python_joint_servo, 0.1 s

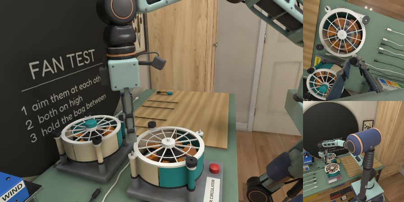R joints -18 50 35 63 -27 75 -162, 538 363 198, 0 0 -100, -53 85 0, 25. Torso joints 354. Base. Camera 322 748 442, 35 -87 -36, -94 -35 -6
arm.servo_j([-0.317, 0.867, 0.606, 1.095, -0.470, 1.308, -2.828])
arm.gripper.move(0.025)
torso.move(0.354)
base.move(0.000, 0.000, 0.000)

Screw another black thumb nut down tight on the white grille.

arm.servo_j([-0.311, 0.886, 0.615, 1.109, -0.480, 1.275, -2.873])
arm.gripper.move(0.001)
